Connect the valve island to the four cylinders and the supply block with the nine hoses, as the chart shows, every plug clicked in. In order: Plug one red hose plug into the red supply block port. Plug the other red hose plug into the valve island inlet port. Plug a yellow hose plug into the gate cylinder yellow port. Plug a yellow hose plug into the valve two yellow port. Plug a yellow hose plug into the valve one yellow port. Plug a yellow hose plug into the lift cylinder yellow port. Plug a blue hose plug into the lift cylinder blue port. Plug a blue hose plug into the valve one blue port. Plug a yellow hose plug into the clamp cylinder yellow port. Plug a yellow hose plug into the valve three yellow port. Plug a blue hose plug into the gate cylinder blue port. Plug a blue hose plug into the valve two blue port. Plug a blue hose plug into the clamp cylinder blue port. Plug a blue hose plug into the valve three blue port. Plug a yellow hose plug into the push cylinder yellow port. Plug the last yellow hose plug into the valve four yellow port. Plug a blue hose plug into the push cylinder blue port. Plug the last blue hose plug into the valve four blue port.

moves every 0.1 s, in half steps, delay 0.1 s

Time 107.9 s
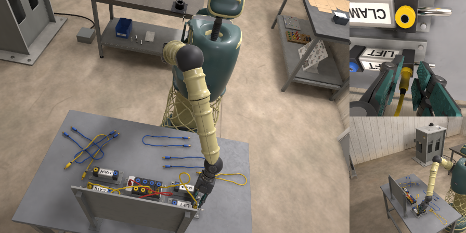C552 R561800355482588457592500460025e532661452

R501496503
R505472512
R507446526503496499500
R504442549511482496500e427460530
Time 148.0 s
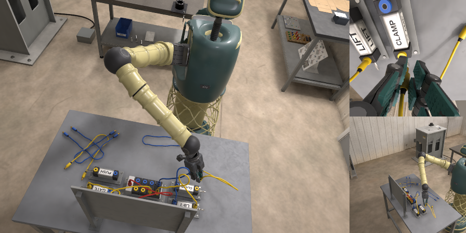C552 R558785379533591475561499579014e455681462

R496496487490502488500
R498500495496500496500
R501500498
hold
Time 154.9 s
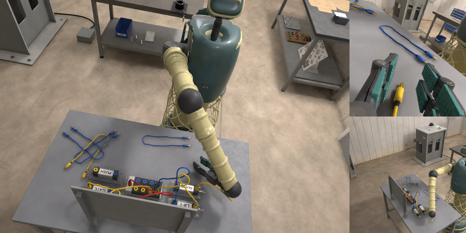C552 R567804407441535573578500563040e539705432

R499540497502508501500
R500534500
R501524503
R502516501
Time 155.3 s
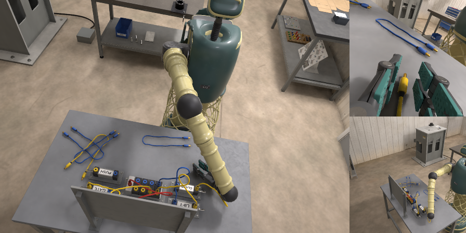C552 R567811407444534576580500560031e540711430

R500510500
hold
hold
hold
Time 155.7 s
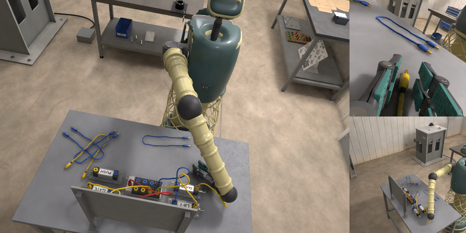C552 R567812407444534575580500560031e540712430

R500502500498500499497
R500506500500500500476
R500506500500500500500
hold
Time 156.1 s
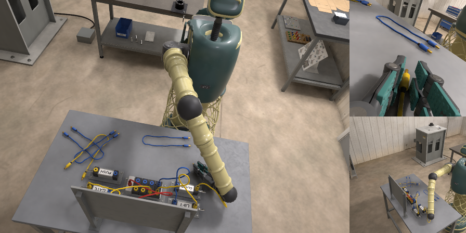C552 R567813407444534575580500560014e540713430

hold
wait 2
R500470500
R494438499495502497500
R470418496477508484500e433394522
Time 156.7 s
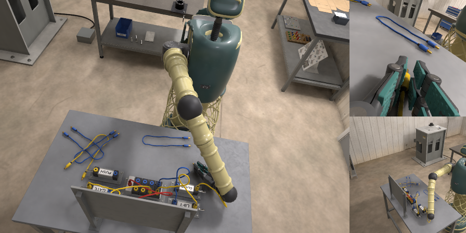C552 R567809407444534575580500560014e539706431

R445418493460514473500e387364537
R428426488450518466500e363356554
R422440485444520465500e351368568
R420448482442522468500e347384582
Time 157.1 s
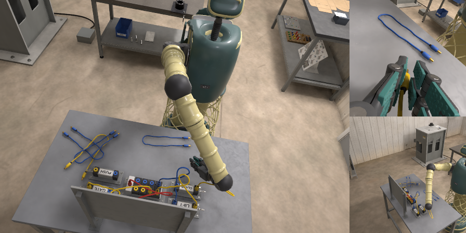C552 R554793405461566564586501552014e512677442

R415452477441524470500e349402590
R406458468442526473500e355420597
R396464461442528477500e365436600
R391472454442532482500e382450597
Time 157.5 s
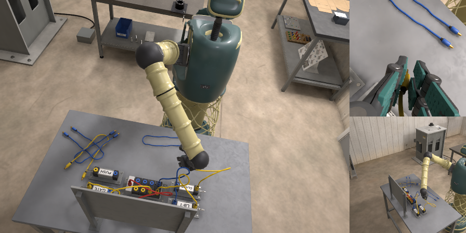C552 R535784399487594533594501534014e481659463

R388480446444536487500e403460590
R388492439445538493500e434468574
R389500435448538496500e467468557
R403504435454534502500e501470534
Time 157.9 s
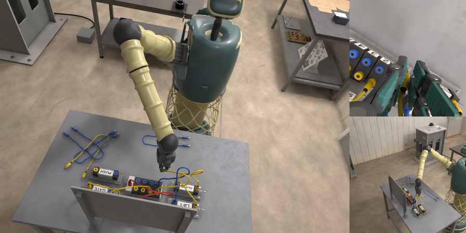C552 R510780387500600493600501507014e465652479

R422504441462530503500
R447504451473522504500
R469504464484514505500
R484504478491508504500
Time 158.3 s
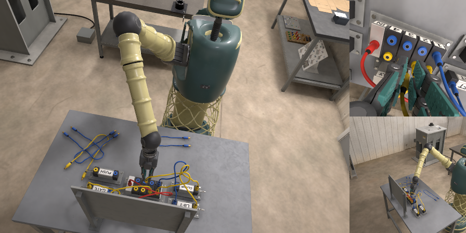C552 R495781375495595469599501488014e470648480

R495502488
hold
R503500499
hold
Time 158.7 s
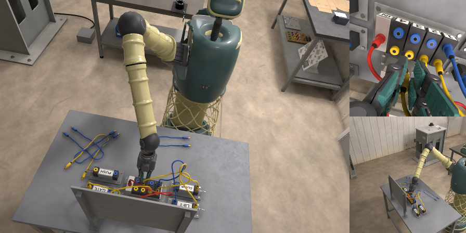C552 R494782373493594467599502486014e472648479

hold
R500500500
hold
R499508502
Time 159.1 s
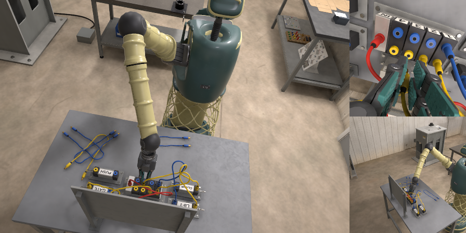C552 R494782373493594467599502486014e472648479

R497520501498500499500
R496532503496500498500
R497536501e504512484
R500532500e505512482
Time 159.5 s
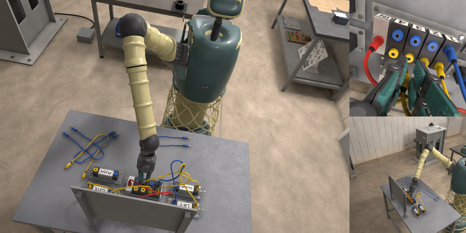C552 R493787374494594466599501486014e473650476

R500528500e506510483
R499524502
R499518502
R502512501
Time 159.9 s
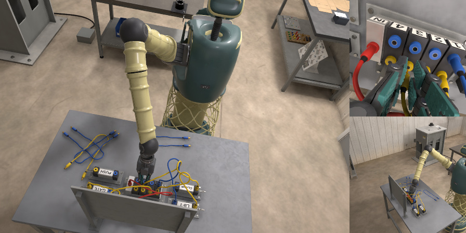C552 R493793374494594466599501486014e475651473

R502510501
R502512501
R503512499
hold
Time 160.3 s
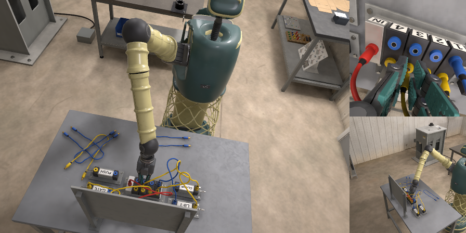C552 R493793374493593464599502485014e477651472

hold
hold
hold
hold
R503500499
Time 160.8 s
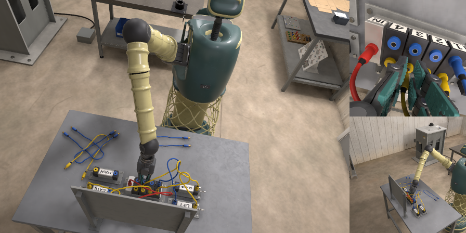C552 R493793374493593465599502485014e477651472

R503486499
R497468501
R499452502
R501450503e479488528
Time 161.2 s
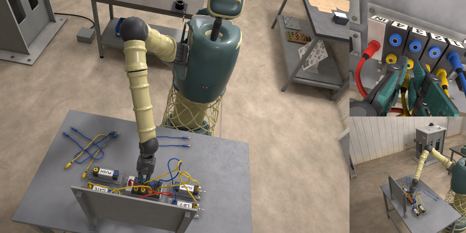C552 R493787374494594466599501486014e474649476

R500460500e481492524
R499476497
R501488498
hold
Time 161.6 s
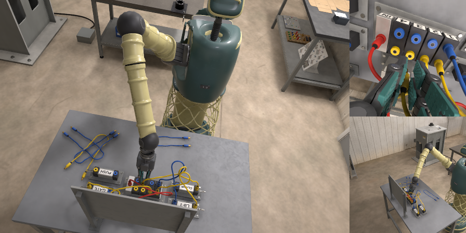C552 R493782373494594466599501486014e471648479

hold
hold
hold
hold
R502516501498500499500
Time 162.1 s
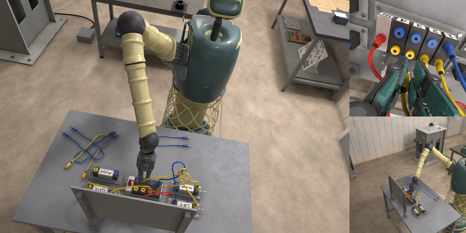C552 R493781373494594466599501486014e471648480

R502532501497500496500
R503538499
R503536499
R502530501
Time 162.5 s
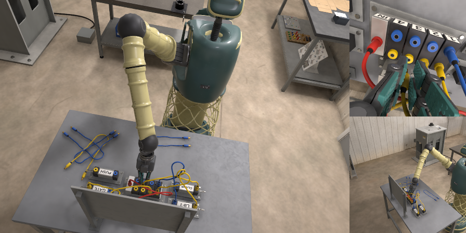C552 R493787373495594465599500486014e472650477

R501524503
R501518503
R501514503e504504493
R499508502e497502496
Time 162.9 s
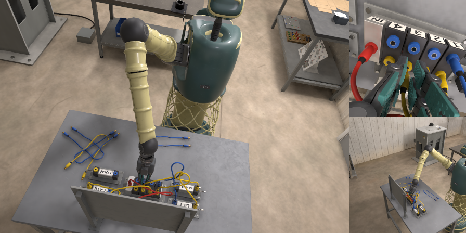C552 R494793374495593465599499486014e475651473

Re496502498
R498500499
R499500497
hold
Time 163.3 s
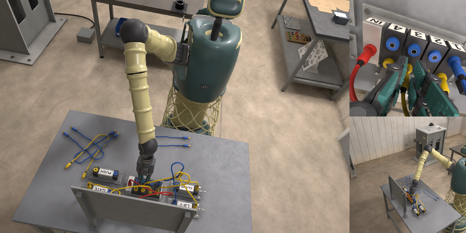C552 R493794374496593465599499486014e474652473

R502502496
hold
R503502499
R504502502
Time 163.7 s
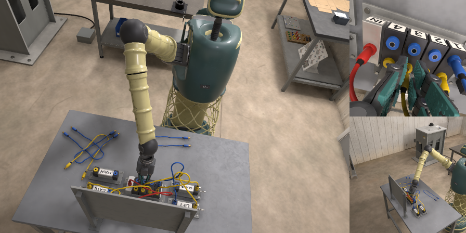C552 R493794373495594465599500486014e475652472

R504502502
hold
R501502503
R502504501
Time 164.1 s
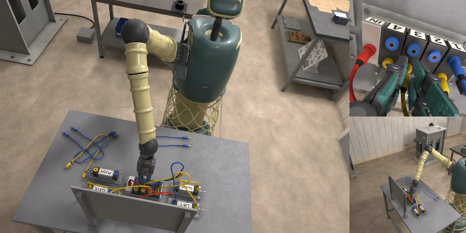C552 R494794374495593464599500485014e476651472

R500506500
R501506498
hold
R500504500
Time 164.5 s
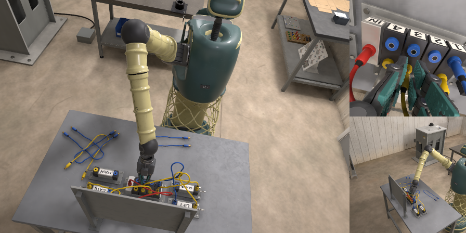C552 R494794373495593465599500486014e476652472

hold
R500506500
R500514500
R500526500
R500532500
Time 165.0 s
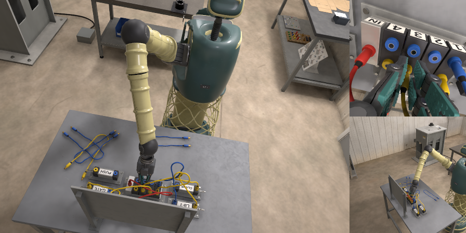C552 R494796374495593464599500486014e477652471

R500532500
R500530500
hold
R500516500
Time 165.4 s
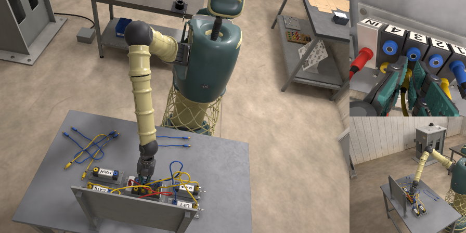C552 R494797374495593463599500486014e479652470

R501510498e479512501
R501506498e479510501
R501502498e482508500
R500502500e487506500
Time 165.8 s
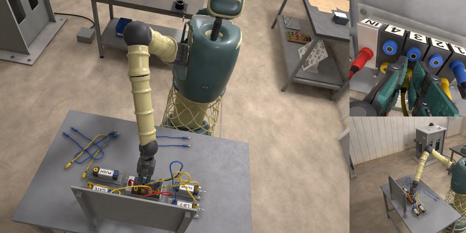C552 R494797373495593464599500486014e477652470

Re491504500
hold
hold
R500500500
R500496500
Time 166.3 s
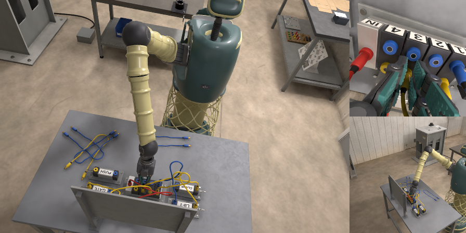C552 R494797373495593464599500486014e477653470

hold
hold
R500496500500500500511
hold
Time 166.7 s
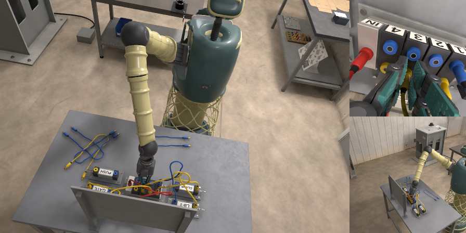C552 R494797373496594465599499486017e476653471

hold
hold
R502484505
R504456515
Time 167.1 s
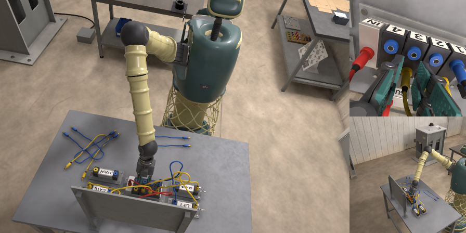C552 R493795374495594465599500486025e475652472

R495442536505504498500e466474550
R483446561517508497500e436486560
R463474582532514494500e415508553
R445512596546520489500e408532536
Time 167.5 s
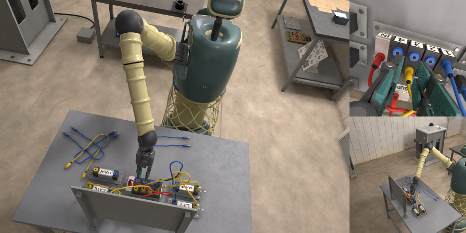C552 R490785386496597477598499479025e464649484

R437534603552522486500e410550524
R433540605555522485500e414556519
R430534608554524482500e418558521
R428526607554526478500e420558525
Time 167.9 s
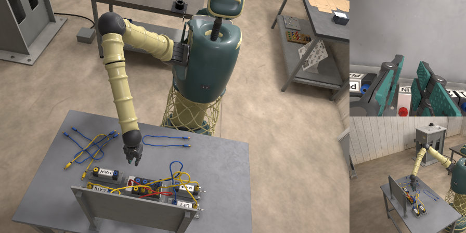C552 R475792409507599514593499463025e445659489

R428524607553526475500e421562527
R429522605551524474500e425564529
R427522604550524472500e427566533
R428520603548524471500e431570535
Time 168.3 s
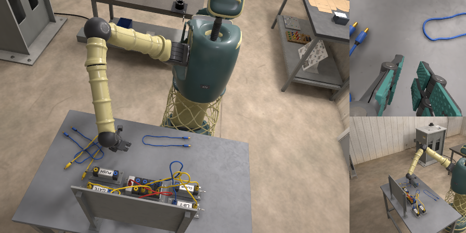C552 R460797432531584545584499445025e428672497

R434520595543522472517e438568534
R442520583535518475500e449560530
R454516564528514480500e461550523
R469512545521510486500
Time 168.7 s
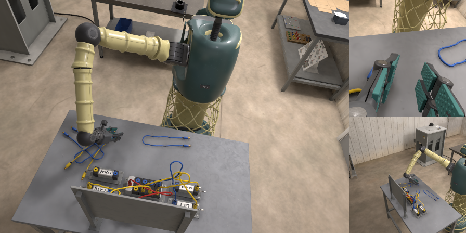C552 R447801449552562558575499434042e416685505

R481508529513506491500
R493504514507502495500
R497500505
hold
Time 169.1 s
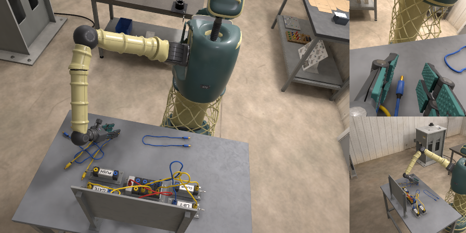C552 R444802453557556560573500431042e414688506

hold
R502500501
hold
R504504500496498503479
R507514504492496507500
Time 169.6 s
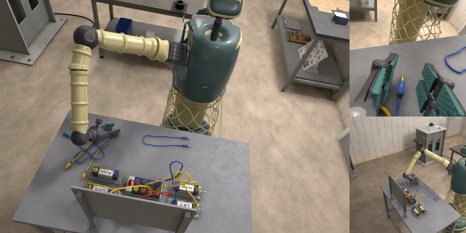C552 R444802453557556560573500432042e414688506

R508520506490494511500
R508518506488494510500
R505518503492496507500
R504524502
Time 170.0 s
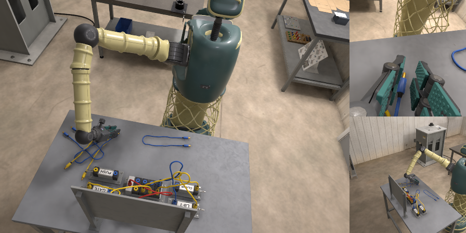C552 R446807454550564558576500435021e415686507

R500526500
R500522500
R502516501
R502510501e495510502
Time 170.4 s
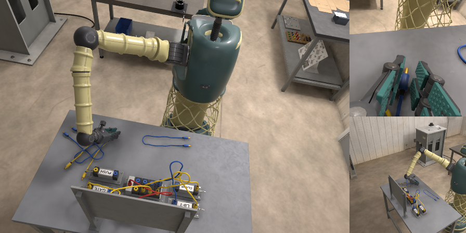C552 R446812454550564558576500435021e415688504

R502504501
hold
R503500499
R502500501500500500486
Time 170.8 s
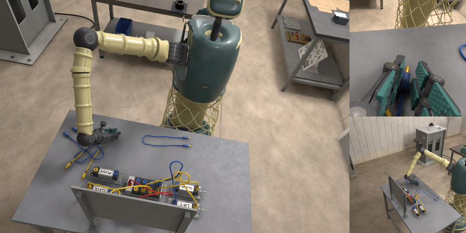C552 R446813454550565558576500435021e415689504

R502498501
hold
hold
hold
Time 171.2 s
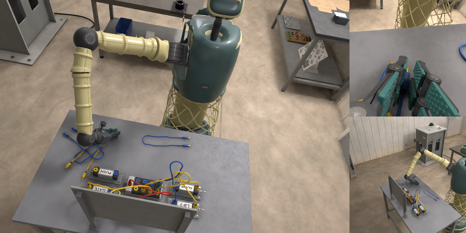C552 R446813454550565558576500435014e415689505

hold
R500474500
R500444496
R496420485e509460522
R492408471e512462517
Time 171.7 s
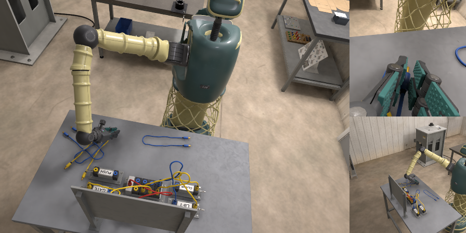C552 R445805453550565558576500435014e416683508

R487404460e517462506
R484404452e521466497
R484406447500502500500e521470493
R483406444500508500500e520474492
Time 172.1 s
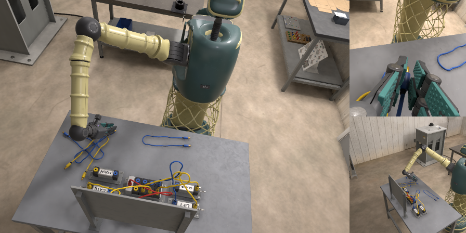C552 R442784444550565557576500435014e420676509

R481406444502516501500e516478495
R482408442502524501500
R483406444501530498500
R486402448501534498500
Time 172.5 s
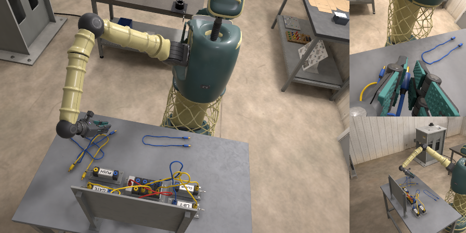C552 R438764432557565550566500425014e423670509

R489400456500538500500e506476523
R489398461500540500500e503474533
R489396468498542499500e506468537
R492394471500542500500e511464541
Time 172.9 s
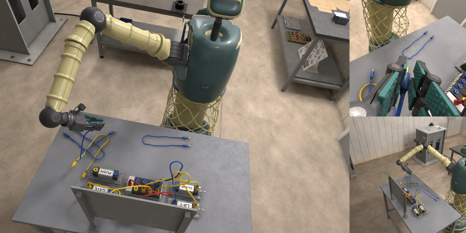C552 R435742422569565532541500409014e425664515

R494392477500542500500
R495390479500542500500
R496390482500540500500
R496392485500536500500
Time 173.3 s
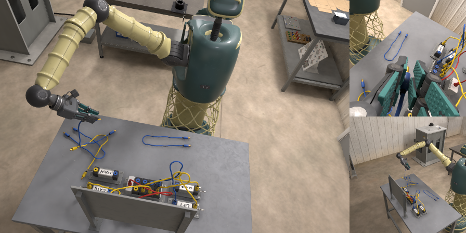C552 R433718417575565508510500401014e429655525

R496392485500532500500e522464536
R496396485500530500500
R496406485498522499500
R498420486498514499500
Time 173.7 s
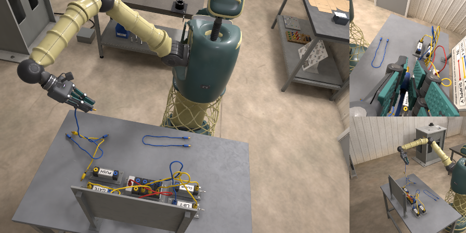C552 R431695414575565490486500401014e434647530

R501442489500508500500
R501462494
R499478497
R501490498
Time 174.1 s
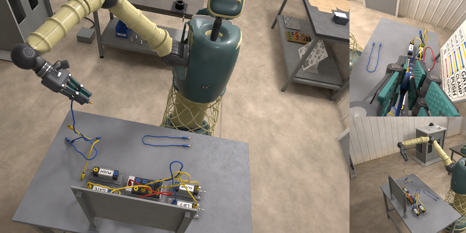C552 R431685412575565486481500402014e437645530

hold
hold
R504498500
hold
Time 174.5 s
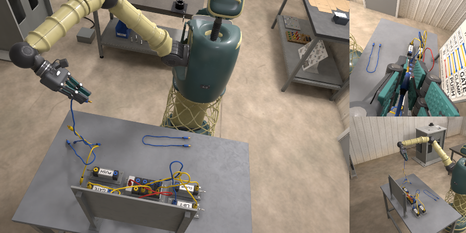C552 R431683411575565486482500402014e437645529

hold
hold
R499498502
hold
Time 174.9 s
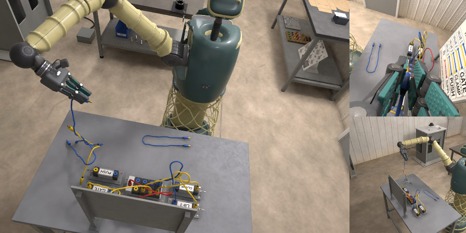C552 R431683411575565486482500402014e437645529

hold
hold
hold
hold
